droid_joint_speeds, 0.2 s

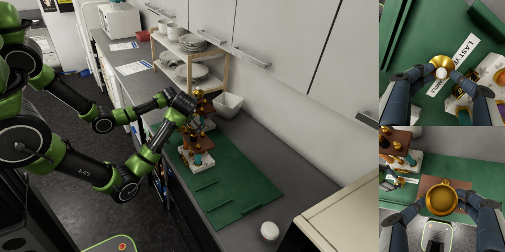R joints -16 23 106 39 -97 97, 625 0 1225, 47 11 -87, 25 -97 1, 54, tips 0 -37 146, 12 34 147, -12 34 147. L joints -1 24 78 -19 -66 -149, 675 247 1046, 0 0 -100, 89 46 0, 30, tips 0 24 145, 12 -23 146, -12 -22 146. Torso joints 827. Base. Camera 241 -701 1856, 36 70 -62, 89 -46 -1

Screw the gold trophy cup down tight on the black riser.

[-0.63, 0.03, -0.05, -1.98, 0.70, 2.02, 0.71, 0.000, 0.031, -0.005, 0.000, -0.021, 0.000, 0.000, -0.026, 0.000, 0.00, 0.01, -0.02, 0.00, 0.01, 0.01, 0.76, 0.000, 0.000, 0.000, 0.000, 0.000, 0.000, 0.000, 0.000, 0.000, 0.000, 0.000, 0.000, 0.00]
